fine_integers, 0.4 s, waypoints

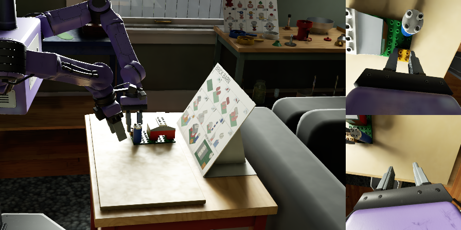R 424 -224 145, 31 14 -94, 41 -91 0, 50. L 480 21 42, 5 -30 -95, -98 -17 0, 30. Base. Camera 443 -1608 837, 10 91 -41, 99 -8 7
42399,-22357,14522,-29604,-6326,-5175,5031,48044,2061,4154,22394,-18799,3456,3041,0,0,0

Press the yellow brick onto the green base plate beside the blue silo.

42597,-22358,14445,-29603,-6323,-5131,5031,48052,2051,3954,22457,-18825,3208,1766,31,1,-6
